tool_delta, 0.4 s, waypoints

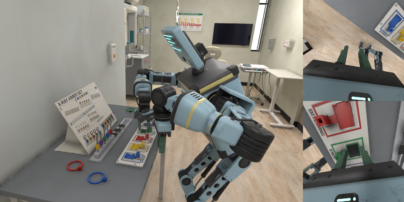R -31 576 1112, 0 100 -1, -97 0 22, 40. L 48 431 688, 0 100 0, -12 0 99, 32. Base. Camera 605, 1 33 94, 100 -3 0

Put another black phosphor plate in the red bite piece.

R500501495500500502497 L500500500 B500500500
